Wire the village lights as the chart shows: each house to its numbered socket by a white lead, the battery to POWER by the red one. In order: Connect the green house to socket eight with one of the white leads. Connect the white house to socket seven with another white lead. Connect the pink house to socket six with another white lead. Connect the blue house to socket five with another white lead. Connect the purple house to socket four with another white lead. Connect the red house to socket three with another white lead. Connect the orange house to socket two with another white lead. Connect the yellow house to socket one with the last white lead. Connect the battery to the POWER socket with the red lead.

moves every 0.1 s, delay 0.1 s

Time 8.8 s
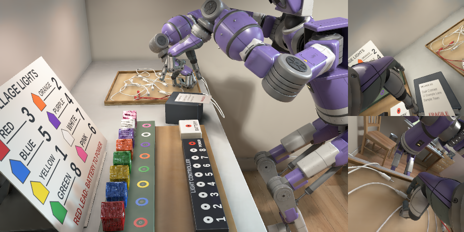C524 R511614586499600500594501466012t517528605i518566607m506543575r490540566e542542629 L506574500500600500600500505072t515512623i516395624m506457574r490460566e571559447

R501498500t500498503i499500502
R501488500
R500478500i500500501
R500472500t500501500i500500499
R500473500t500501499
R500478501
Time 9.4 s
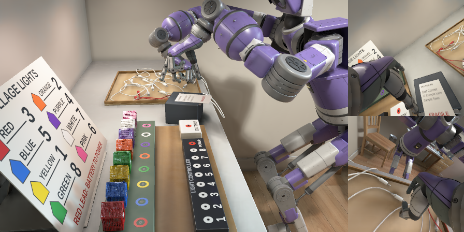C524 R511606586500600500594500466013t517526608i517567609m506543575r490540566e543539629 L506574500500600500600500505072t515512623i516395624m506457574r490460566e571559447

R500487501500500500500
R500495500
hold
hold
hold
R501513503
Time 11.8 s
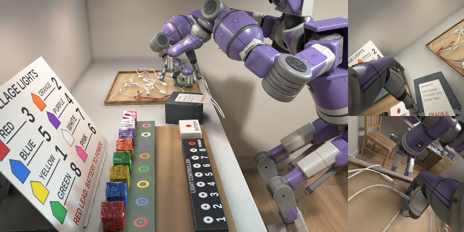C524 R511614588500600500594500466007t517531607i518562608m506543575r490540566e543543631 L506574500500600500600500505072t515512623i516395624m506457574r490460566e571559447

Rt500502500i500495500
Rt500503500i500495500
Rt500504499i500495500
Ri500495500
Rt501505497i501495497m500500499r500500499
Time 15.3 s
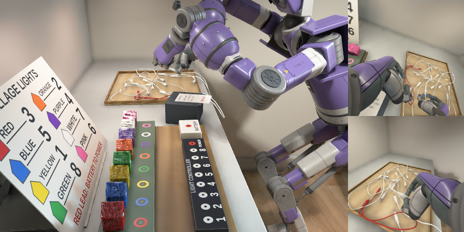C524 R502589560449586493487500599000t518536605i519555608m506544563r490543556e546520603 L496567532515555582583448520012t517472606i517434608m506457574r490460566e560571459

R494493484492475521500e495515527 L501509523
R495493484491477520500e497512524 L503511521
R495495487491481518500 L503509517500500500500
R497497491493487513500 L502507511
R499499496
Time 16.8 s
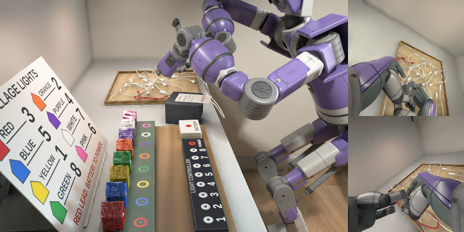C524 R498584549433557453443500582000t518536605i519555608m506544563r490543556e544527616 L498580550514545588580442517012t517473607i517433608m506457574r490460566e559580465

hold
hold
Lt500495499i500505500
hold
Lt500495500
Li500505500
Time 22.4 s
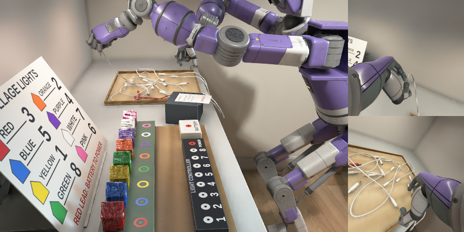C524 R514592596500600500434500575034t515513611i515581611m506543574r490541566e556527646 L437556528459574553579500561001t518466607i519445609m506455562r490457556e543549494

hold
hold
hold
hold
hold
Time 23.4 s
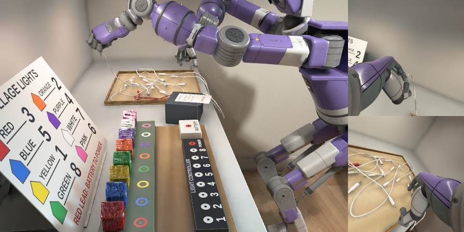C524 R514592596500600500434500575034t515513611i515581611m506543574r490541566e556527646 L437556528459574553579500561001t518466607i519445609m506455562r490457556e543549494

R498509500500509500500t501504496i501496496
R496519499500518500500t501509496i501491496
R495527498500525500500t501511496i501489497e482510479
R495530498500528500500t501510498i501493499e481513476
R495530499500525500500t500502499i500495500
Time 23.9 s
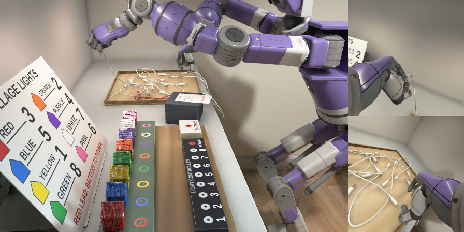C524 R512599596500600500451500587023t516520607i516573608m506543574r490541566e551530641 L437556528459574553579500561001t518466607i519445609m506455562r490457556e543549494

R496530500500518500500i500496500
R498523500500510500500t500498500
R500515500t500501500i500498500 L500500500
R500509500t501504500
R500508500t500503500
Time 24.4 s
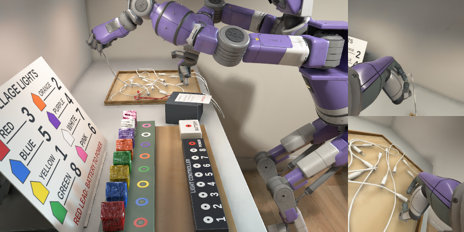C524 R511612596500600500478500598017t517523606i517567608m506543574r490541566e545538634 L437556528459574553579500561001t518466607i519445609m506455562r490457556e543549494

R500505500t500503499i500496498m500500499
Rt500501500i500500499m500500501
Rt500502499i500497499m499500500
R500500500t500500501i499502501m500500501 Lt500481487
Ri500501501
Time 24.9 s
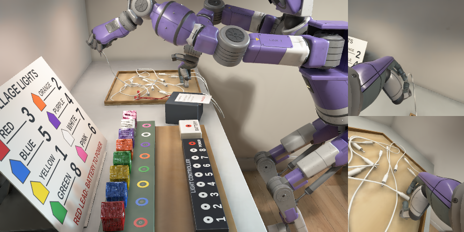C524 R511614596500600500477500597011t517527606i518565607m506543574r490541566e545539634 L437556528459574553579500561001t518466607i519445609m506455562r490457556e543549494

hold
Ri500502501
hold
hold
Ri499501501 Lt504483489i505523480
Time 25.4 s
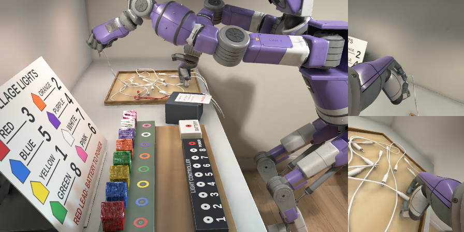C524 R511614596500600500477500597012t517527606i518566607m506543574r490541566e545539634 L437556528459574553579500561000t515465606i519445610m506455562r490457556e543549494

Rt501502500i500499501
Rt501505500i500496501
Ri500495500
Rt500504500i500495500
Ri501495500
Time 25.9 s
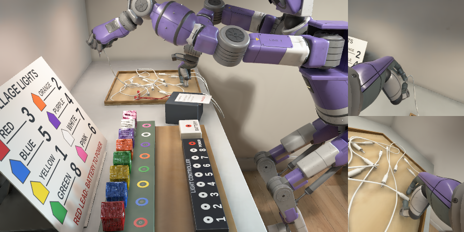C524 R511614596500600500477500597006t518531607i518563608m506543574r490541566e545539634 L437556528459574553579500561000t514465606i519445610m506455562r490457556e543549494

Ri501495500
Rt500502500i501495500
Rt500503500i500495500
Rt500503500i500496501
Rt501504497i501495497m500500499 Lt506483490
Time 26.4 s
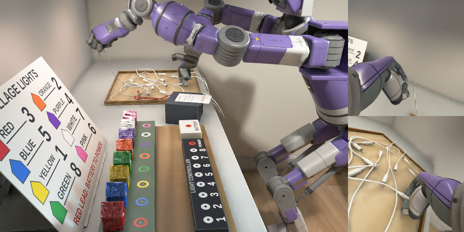C524 R511614596500600500477500597001t518534607i519557608m506543574r490541566e545539634 L437556528459574553579500561000t514465606i519445610m506455562r490457556e543549494

Rt502512492i503489492m500500497r500500497
Rt502519487i504483486
Ri504483488m500500497r500500497
Rt502519489i504482488m500500497r500500497
Rt502518490m500500497
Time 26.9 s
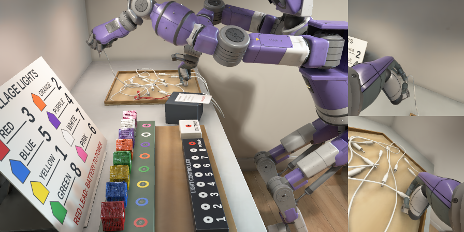C524 R511614596500600500477500597000t518536604i519556607m506543571r490541563e545539634 L437556528459574553579500561000t514465606i519445610m506455562r490457556e543549494

Rm500500497r500500497
Rm500500497r500501497
R500500500 L501500499
R500490500m500500497r500501497 L510497490501498499500
R500477500 L522492477502496499500e509506462
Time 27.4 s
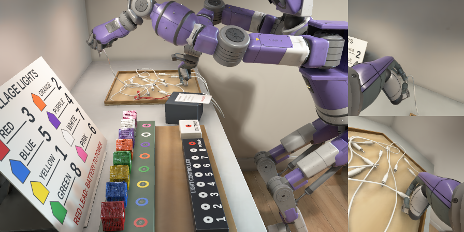C524 R511614596500600500477500597000t518537605i519555607m507544567r490542558e545538634 L437556528459574553579500561000t514465606i519445610m506455562r490457556e543550492

R497461493499499502500 L533488465503495499500
R494450485498496504500i504481487m500501498r500501499 L540487459504494498500
R489447475497494506500e506472490 L542488455504493498500
R486449469497492509500e504474484 L541490453504493498500t507483491i506523479
R485452463496491510500e503476480 L540492450504493498500
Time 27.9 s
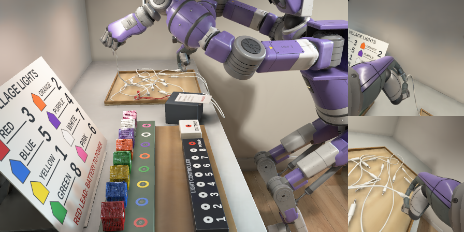C524 R508594590495600497473501596000t518536605i519555607m507544564r490543556e548529633 L453551511455572553572495569000t514465606i519445610m506455562r490457556e551553471

R485454461495491510500 L539494449504492497500
R484457458494491511500 L537497447503492497500
R484460455494490512500 L534501446503492498500t502480488i506521480e534503464
R485466452494489512500 L529506445502492498500e536503467
R485469449493488512500 L527509443502491498500t498480488i505519483
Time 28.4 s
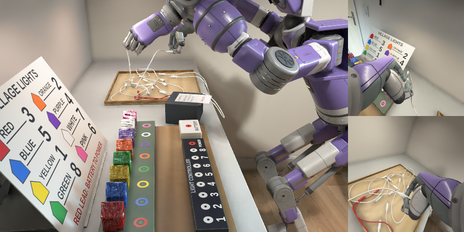C524 R499569567476596485455503589000t518536605i519555608m507545563r490543556e549517619 L473549482448570550561489579001t522467608i519448608m506455562r490457556e570557447

R486477447492488512500 L522512444501491499500
R486484444491488512500e493506473 L519516443500491499500
R488494442491488512500e490513473 L514519444500491499500
R489504441490488512500 L510523444499491499500
R490514441490489512500t502518490i504481485 L506526445499492499500
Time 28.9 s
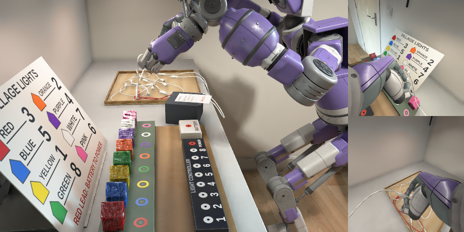C524 R492560541464588468439503579000t518536605i519555608m507545563r490543556e547519607 L483555456443570543548487587001t522467608i519448608m506455562r490457556e584559438

R492523443490489511500 L503529446498492499500
R494531445490490511500 L499532447498492499500
R495536448490491510500 L496535449497492499500t497480487
R496530448490491509500e491543472 L494537452497493500500e503506499
R497519445490491509500e491553472 L493539456497494500500e501505500
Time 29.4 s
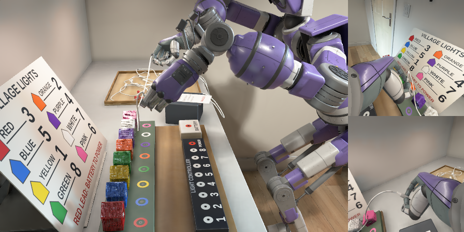C524 R488571511456573447425502566000t517536605i519555608m507545563r490543556e543529592 L483571427439572532535489593001t522467608i519448608m506455562r490457556e592563435

R498507447490492509500e497545469 L494542468497495500500
R498497454491493508500e504521472 L497542486
R499494470494495506500e505507482 L500531497
R500497488497498503500e502502493 L500512500
hold
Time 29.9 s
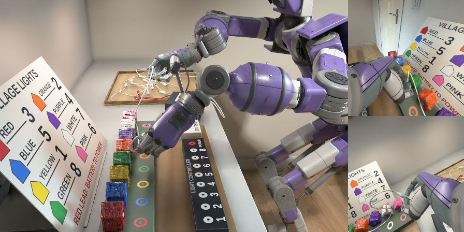C524 R487573486455558432417500555000t517536605i519555608m507545563r490543556e542545578 L481590414437573526530492595001t522467608i519448608m506455562r490457556e593566435

Lt496480487
L500498500
hold
hold
Rt503518491
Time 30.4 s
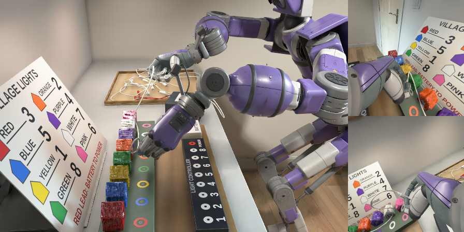C524 R487573485455557431416500555000t517536605i519555608m507545563r490543556e542545578 L481591414437573526529492595001t521467608i519448608m506455562r490457556e593567434

hold
L500503500498500503500
L500506499496500507500
L501509499494500510500
L501510499493500510500t496480486i505520483
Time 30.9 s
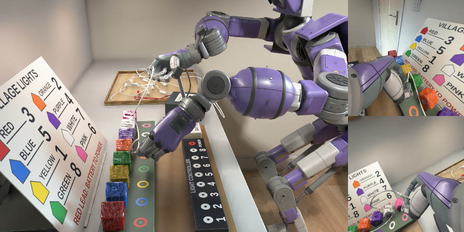C524 R487573485455557431416500555000t517536605i519555608m507545563r490543556e542545578 L481593414433570523530497595001t521467608i519448608m506455562r490457556e597568433

L501511501495500508500
L500508501
L500506500
L500505500
L500504500
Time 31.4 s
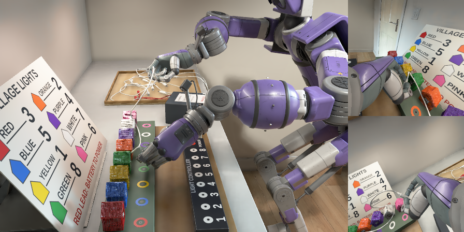C524 R487573486455557431416500555000t517536605i519555608m507545563r490543556e542545578 L481597413427565519529506595000t519466607i519447608m506455562r490457556e599569433

Lt498482489
Ri504481484
hold
hold
L500506499
L500509499
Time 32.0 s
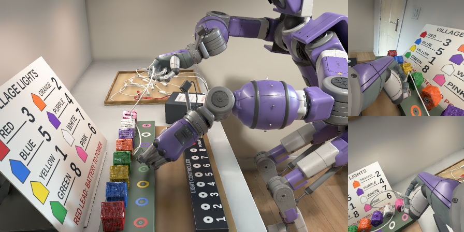C524 R487573486455557431416500555000t517536605i519555608m507545563r490543556e542545578 L481597414426565519530505595000t517465605i519448608m506455562r490457556e599569433

L500512499
L500514499
L501515499
L501516499t502482490i504518487
L501516499
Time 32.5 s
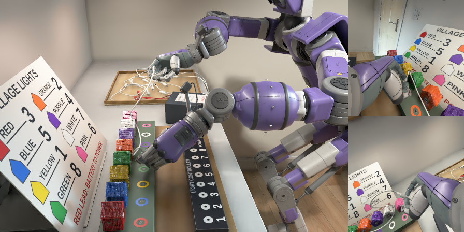C524 R487573486455557431416500555000t517536605i519555608m507545563r490543556e542545578 L481597414426564519530506595000t518465605i519447607m506455562r490457556e599570433

L500517500
Rt504517491
hold
L501516501
hold
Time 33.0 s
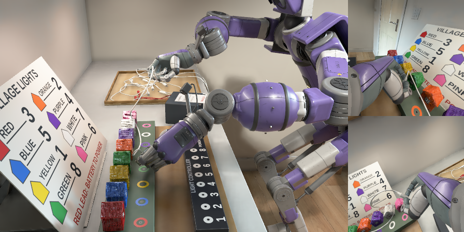C524 R487573486455557431416500555000t518536606i519555607m507545563r490543556e542546578 L481598413426564519530506595000t520464604i519447607m506455562r490457556e599570433

hold
L501508501
L501501500
L500500500
L500502500
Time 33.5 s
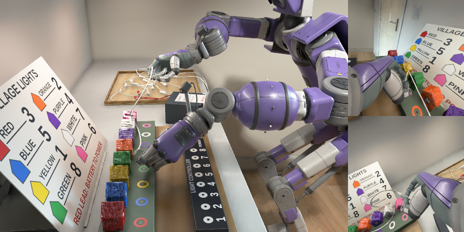C524 R487573486455557431416500555000t518536606i519555607m507545563r490543556e542546578 L481597413427565519530505595000t519464604i519447607m506455562r490457556e599569433

L500505501
L500508500
L500511500
L500513500
L500514501
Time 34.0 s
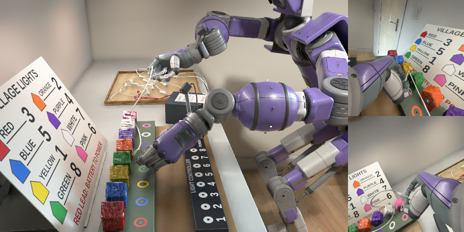C524 R487573486455557431416500555000t518536606i519555607m507545563r490543556e542545578 L481597413426564519529506595000t520464604i519446607m506455562r490457556e599570433

Rt502517492i504481483 L500515501
L501515501
L501516501
hold
hold
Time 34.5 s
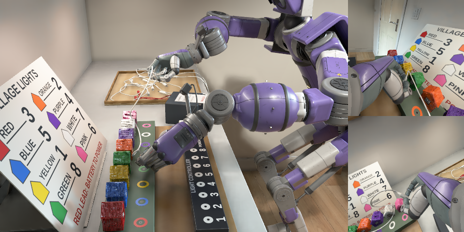C524 R487573486455557431416500555000t518536606i519555607m507545563r490543556e542545578 L481598413426564519530506595000t520463604i519446607m506455562r490457556e599570433

hold
L501511502
L501507502
L501503502
L500500501
